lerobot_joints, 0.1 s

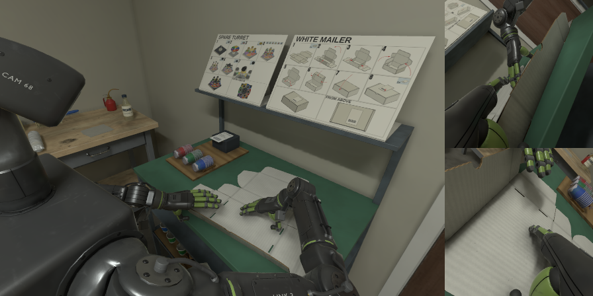R joints 56 37 -57 75 90 -75 -62, 532 -176 876, 2 -6 -100, 4 100 -6, 96, tips 15 19 106, 26 140 100, 1 153 101, -17 145 97, -37 122 87. L joints 29 47 -63 130 7 -43 33, 410 42 903, 41 -21 -88, -56 70 -43, 96, tips 16 -17 107, 26 -140 100, 4 -150 106, -17 -142 101, -38 -121 87. Torso joints 455. Base. Camera -3 -370 1501, 72 50 -48, 57 -82 -1
{"right_j1.pos": 56.1, "right_j2.pos": 36.9, "right_j3.pos": -56.7, "right_j4.pos": 74.9, "right_j5.pos": 89.8, "right_j6.pos": -74.6, "right_j7.pos": -62.1, "right_grip.pos": 100, "right_thumb_x.pos": 15.3, "right_thumb_y.pos": 18.8, "right_thumb_z.pos": 105.7, "right_index_x.pos": 25.6, "right_index_y.pos": 140.4, "right_index_z.pos": 100.4, "right_middle_x.pos": 0.8, "right_middle_y.pos": 153.4, "right_middle_z.pos": 101.4, "right_ring_x.pos": -17.4, "right_ring_y.pos": 145.4, "right_ring_z.pos": 97.4, "right_little_x.pos": -37.4, "right_little_y.pos": 122.0, "right_little_z.pos": 86.6, "left_j1.pos": 28.9, "left_j2.pos": 46.7, "left_j3.pos": -63.2, "left_j4.pos": 129.5, "left_j5.pos": 6.7, "left_j6.pos": -42.7, "left_j7.pos": 33.4, "left_grip.pos": 100, "left_thumb_x.pos": 16.1, "left_thumb_y.pos": -17.4, "left_thumb_z.pos": 106.6, "left_index_x.pos": 26.4, "left_index_y.pos": -140.3, "left_index_z.pos": 100.4, "left_middle_x.pos": 4.3, "left_middle_y.pos": -150.0, "left_middle_z.pos": 105.6, "left_ring_x.pos": -16.8, "left_ring_y.pos": -141.5, "left_ring_z.pos": 100.7, "left_little_x.pos": -37.5, "left_little_y.pos": -121.4, "left_little_z.pos": 87.0, "t1.pos": 455.0, "forward.pos": 0.0, "left.pos": 0.0, "turn_left.pos": 0.0}

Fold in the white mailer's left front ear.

{"right_j1.pos": 55.5, "right_j2.pos": 35.8, "right_j3.pos": -58.2, "right_j4.pos": 73.0, "right_j5.pos": 88.7, "right_j6.pos": -74.9, "right_j7.pos": -62.8, "right_grip.pos": 100, "right_thumb_x.pos": 16.2, "right_thumb_y.pos": 18.0, "right_thumb_z.pos": 106.5, "right_index_x.pos": 26.3, "right_index_y.pos": 139.0, "right_index_z.pos": 101.8, "right_middle_x.pos": 4.1, "right_middle_y.pos": 143.8, "right_middle_z.pos": 111.2, "right_ring_x.pos": -17.5, "right_ring_y.pos": 146.5, "right_ring_z.pos": 95.8, "right_little_x.pos": -37.3, "right_little_y.pos": 122.1, "right_little_z.pos": 86.6, "left_j1.pos": 32.3, "left_j2.pos": 48.8, "left_j3.pos": -64.2, "left_j4.pos": 126.5, "left_j5.pos": 11.8, "left_j6.pos": -36.5, "left_j7.pos": 31.4, "left_grip.pos": 100, "left_thumb_x.pos": 16.1, "left_thumb_y.pos": -17.6, "left_thumb_z.pos": 106.6, "left_index_x.pos": 26.5, "left_index_y.pos": -140.3, "left_index_z.pos": 100.4, "left_middle_x.pos": 4.3, "left_middle_y.pos": -149.9, "left_middle_z.pos": 105.7, "left_ring_x.pos": -16.7, "left_ring_y.pos": -141.2, "left_ring_z.pos": 101.5, "left_little_x.pos": -37.5, "left_little_y.pos": -121.4, "left_little_z.pos": 87.0, "t1.pos": 454.4, "forward.pos": 0.0, "left.pos": 0.1, "turn_left.pos": 0.0}
